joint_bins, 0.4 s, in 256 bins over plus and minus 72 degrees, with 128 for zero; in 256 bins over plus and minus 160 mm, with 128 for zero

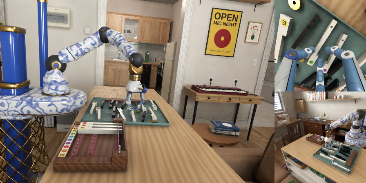R joints -18 52 -63 98 51 63 121, 499 -198 917, 0 -1 -100, -100 4 0, 30, tips 0 -23 147, 20 11 146, -20 11 146. Torso joints 530. Base. Camera 383 -1099 1209, 14 97 -22, 99 -13 8

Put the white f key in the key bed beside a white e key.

130 131 132 129 132 123 125 54 128 128 128 128 128 128 128 128 128 128 128 128 128
